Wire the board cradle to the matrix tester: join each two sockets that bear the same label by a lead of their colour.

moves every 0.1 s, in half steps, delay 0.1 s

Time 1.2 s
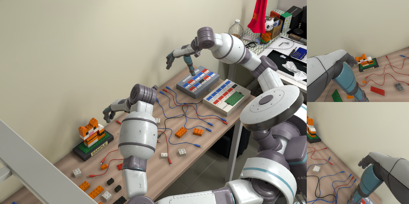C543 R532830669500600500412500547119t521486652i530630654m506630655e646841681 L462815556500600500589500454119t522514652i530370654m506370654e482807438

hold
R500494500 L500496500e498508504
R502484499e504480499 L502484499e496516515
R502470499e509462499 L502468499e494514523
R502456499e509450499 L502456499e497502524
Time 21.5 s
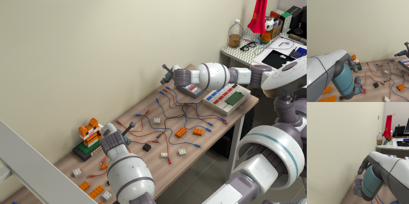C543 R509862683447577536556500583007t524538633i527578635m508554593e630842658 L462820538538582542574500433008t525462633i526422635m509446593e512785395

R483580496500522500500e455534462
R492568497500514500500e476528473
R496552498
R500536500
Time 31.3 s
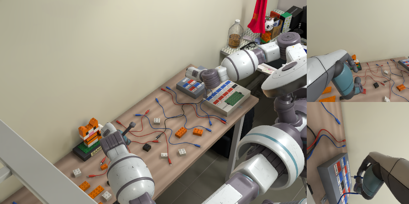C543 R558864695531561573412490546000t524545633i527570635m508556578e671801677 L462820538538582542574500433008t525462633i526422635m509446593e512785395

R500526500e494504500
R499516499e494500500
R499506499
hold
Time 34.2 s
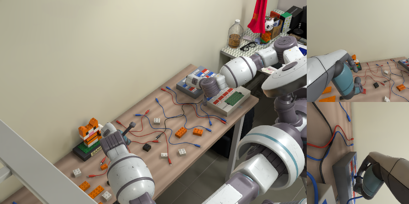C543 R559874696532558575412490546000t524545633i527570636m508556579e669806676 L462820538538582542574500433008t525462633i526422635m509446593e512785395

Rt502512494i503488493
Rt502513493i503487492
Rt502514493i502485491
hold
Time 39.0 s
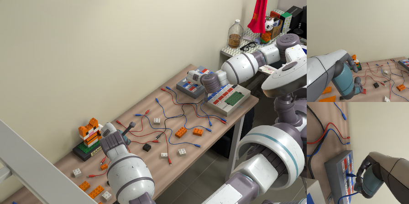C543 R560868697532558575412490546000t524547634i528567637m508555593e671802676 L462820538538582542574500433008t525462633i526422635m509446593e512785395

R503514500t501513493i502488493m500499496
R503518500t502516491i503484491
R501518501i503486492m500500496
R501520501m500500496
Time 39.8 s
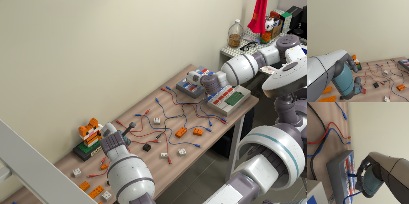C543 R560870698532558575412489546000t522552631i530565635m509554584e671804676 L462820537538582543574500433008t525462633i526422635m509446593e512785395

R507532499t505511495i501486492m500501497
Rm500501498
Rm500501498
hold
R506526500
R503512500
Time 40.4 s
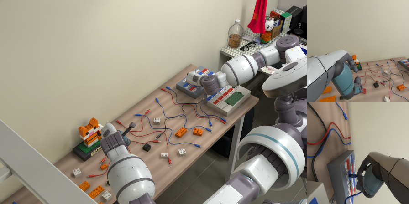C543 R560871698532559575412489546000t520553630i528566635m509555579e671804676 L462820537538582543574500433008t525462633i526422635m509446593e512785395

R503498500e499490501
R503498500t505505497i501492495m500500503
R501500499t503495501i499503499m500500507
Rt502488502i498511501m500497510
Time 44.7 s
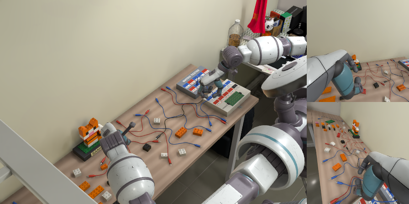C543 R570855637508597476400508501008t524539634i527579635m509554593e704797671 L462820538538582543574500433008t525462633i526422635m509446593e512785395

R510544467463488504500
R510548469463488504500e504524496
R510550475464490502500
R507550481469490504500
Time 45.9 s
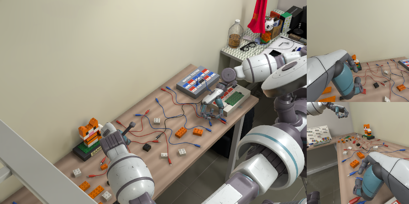C543 R574882625510576436401500483008t524539634i527579635m509554593e702813670 L462820538538582542574500433008t525462633i526422635m509446593e512785395

hold
hold
R497504497
R493508495500502500500
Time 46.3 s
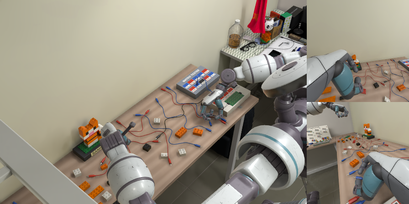C543 R574883625510577436401500483008t524539634i527579635m509554593e702813670 L462820538538582542574500433008t525462633i526422635m509446593e512785395

R490514495500504500500
R489516497500504500500
R492518497
R496516498
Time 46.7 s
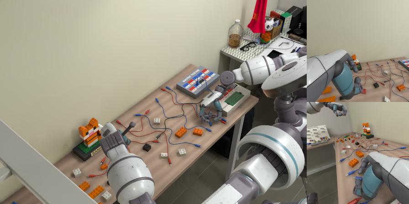C543 R572886624509576436401500485008t524539634i527579635m509554593e700815670 L462820538538582542574500433008t525462633i526422635m509446593e512785395

R497516500
R500514500
R500510500
R500506500
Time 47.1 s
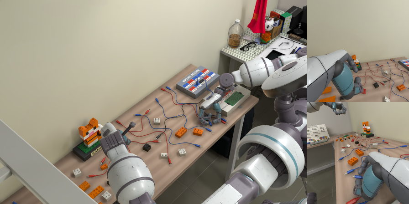C543 R571889624509576436401500485008t524539633i527579635m509554593e700816670 L462820538538582542574500433008t525462633i526422635m509446593e512785395

hold
hold
Rt499499500
Rt499501500i499498500
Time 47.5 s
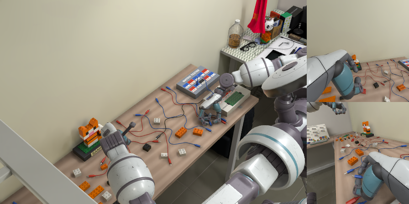C543 R571889624509576436401500485008t525539633i527579635m509554593e699816670 L462820538538582542574500433008t525462633i526422635m509446593e512785395

R499504499500502500500t499504500i500495500
hold
Rt499504500i500495500
Ri501495500
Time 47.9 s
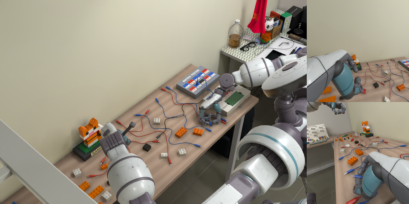C543 R571889624509577436401500486002t525542633i527574635m509554593e700816670 L462820538538582542574500433008t525462633i526422635m509446593e512785395

Rt499502500i501495500
Rt499503500i501495500
R501504499t499500500i500499499
Rt499503499i500497498m500500498
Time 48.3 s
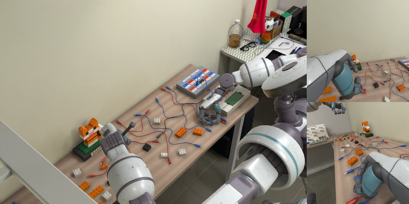C543 R571889624509577436401500486000t525543633i527570636m509554593e700816670 L462820538538582542574500433008t525462633i526422635m509446593e512785395

Rt500505498i501494497m500499496
hold
Rt500505498m500500496
Rm500500496
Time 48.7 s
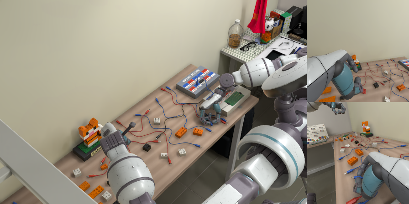C543 R571889624509577436401500486000t525543633i528569635m509554589e700816670 L462820538538582542574500433008t525462633i526422635m509446593e512785395

Rm500500496
Rm500500496
hold
Rm500500496
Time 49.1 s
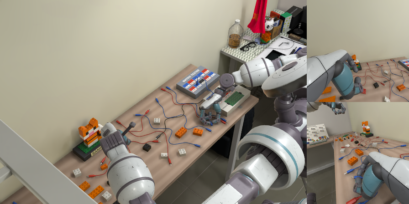C543 R571889624509577436401500486000t525544633i528569635m509554583e700816670 L462820538538582542574500433008t525462633i526422635m509446593e512785395

hold
Rm500501497
R500502500t500506498i501494497
R500498500t500508497i501492496m500502498
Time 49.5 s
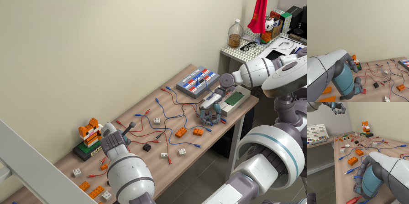C543 R571889624509577436401500486000t525544633i528569635m509555580e700816670 L462820538538582542574500433008t525462633i526422635m509446593e512785395

R500494500m500501499
R500486500
R500478500t500505498i501495498
R500470500t500504498i501496498
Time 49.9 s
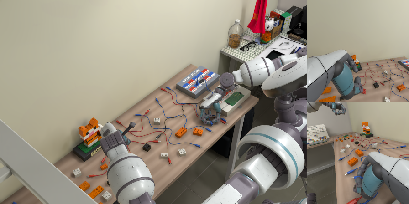C543 R571886624509577436401500486000t525544633i527569635m509556579e700815670 L462820538538582542574500433008t525462633i526422635m509446593e512785395

R500466500e505482503
R501470499e505482503
R500476500
R500486500
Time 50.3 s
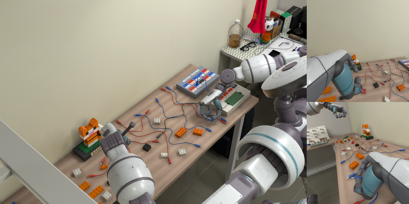C543 R571880624509577436401500486000t525544633i528569636m509556579e701812670 L462820538538582542574500433008t525462633i526422635m509446593e512785395

hold
hold
hold
R500492500503502500500
R500484500510504499500
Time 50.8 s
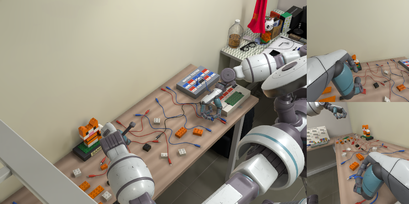C543 R571879624508577437401500487000t525544633i528569636m509556579e702812670 L462820538538582542574500433008t525462633i526422635m509446593e512785395

R500472503519506497500
R501462504526508496500
R503452506533510498500t500505498
R502446509536512498500i501495497
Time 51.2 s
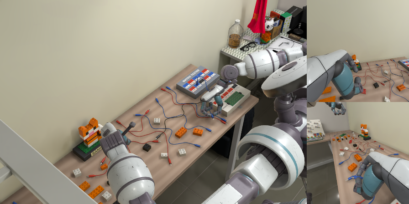C543 R572872625507587450400504493000t525544633i528569636m509556579e704805671 L462820538538582542574500433008t525462633i526422635m509446593e512785395

R501444510537514496500t501507497i501494497
R501448513539514495500t501508497i501493497e498460504
R501450516539512495500t501509496i501492496
R500450518539512495500i501491495
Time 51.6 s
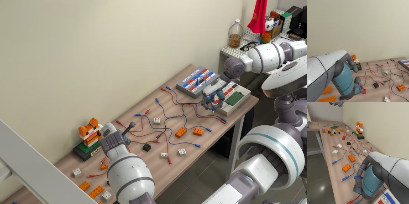C543 R572861629506597475400507504000t525544633i527569636m509556579e705797671 L462820538538582542574500433008t525462633i526422635m509446593e512785395

R502454523537512496500i502491495
R500456527537512496500
R500460530539512495500
R501464531539512495500
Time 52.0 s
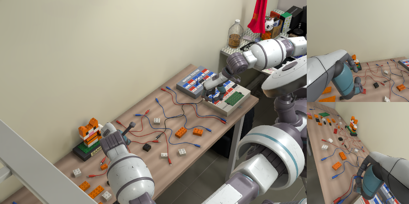C543 R572852635508600501401507515000t525544633i528569636m509556579e701793673 L462820538538582542574500433008t525462633i526422635m509446593e512785395

R500468535539514495500
R499474538537514494500e464480511
R499480541537512493500
R501488543537512494500
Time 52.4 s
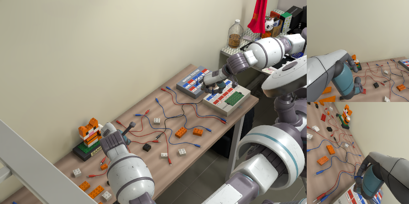C543 R572846645512596526404505527000t525544633i528569636m509556579e695789674 L462820538538582542574500433008t525462633i526422635m509446593e512785395

R502496544539512495500
R502502547540512494500
R500512545539512492500
R499520544537512493500
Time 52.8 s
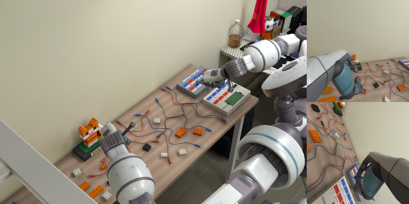C543 R573845655519585549407499536000t525544633i528569636m509556579e687790676 L462820538538582542574500433008t525462633i526422635m509446593e512785395

R499530541539514495500e453516507
R501538537539514495500e446518506
R500548530534512493500
R500554524529508493500
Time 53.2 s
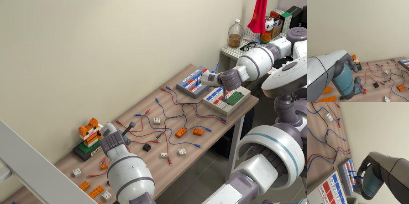C543 R573851664527569567411491544000t525544633i528569636m509556579e678794677 L462820538538582542574500433008t525462633i526422635m509446593e512785395

R501562516522506494500
R501564507513504496500
R500562503e480524499
R500552500t501508496i501492496
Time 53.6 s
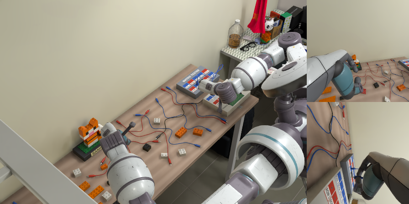C543 R573863666531561573412489546000t525544633i528569636m509556579e672801677 L462820538538582542574500433008t525462633i526422635m509446593e512785395

R500538500i501493496
R501526499500500500500t501506497i501494497
R500514500t501504498i501496498
R500508500
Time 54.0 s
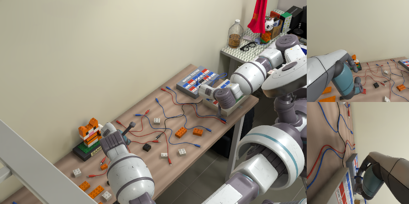C543 R573869666531561573412489546000t525544633i527569636m509556579e671804676 L462820538538582542574500433008t525462633i526422635m509446593e512785395

hold
hold
hold
hold
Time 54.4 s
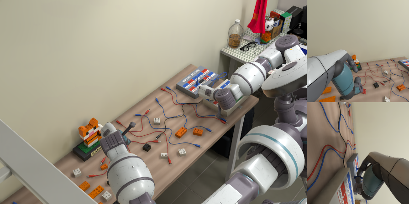C543 R573870666531561573412489546000t525544633i528569636m509556579e671804676 L462820538538582542574500433008t525462633i526422635m509446593e512785395

R501504501503500497500
R503510500506500495500
R503514500
R500512500503500497500
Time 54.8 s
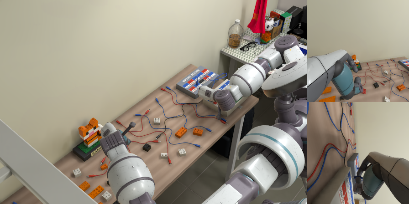C543 R574871667532558575412490546000t525544633i528569636m509556579e669805676 L462820538538582542574500433008t525462633i526422635m509446593e512785395

R500512500
R500510500
hold
hold
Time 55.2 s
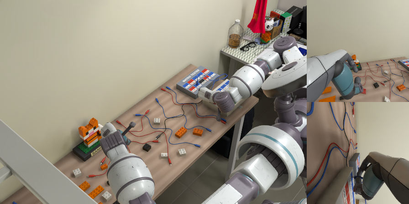C543 R574873667532558575412490546000t525544633i528569636m509556579e669806676 L462820538538582542574500433008t525462633i526422635m509446593e512785395

hold
Rt501506497i501494497
Rt501507497
R500504500t501508497i501493497
R500506500
R501508501t501508496i501492496
